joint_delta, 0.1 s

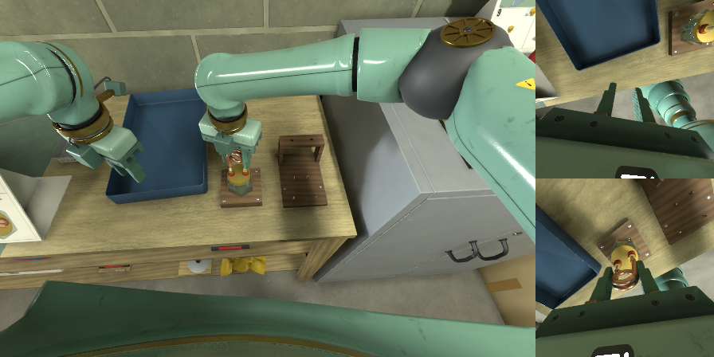R joints 96 -10 -108 71 121 -86 118, 436 106 139, 0 1 -100, -23 -97 -1, 40. L joints 67 70 -66 130 119 -115 78, 352 298 189, 0 0 -100, -31 -95 0, 30. Torso joints 374. Base. Camera 122 6 576, 52 5 -85, 9 -100 0

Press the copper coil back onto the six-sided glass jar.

R496495496492499499502490 B500500500
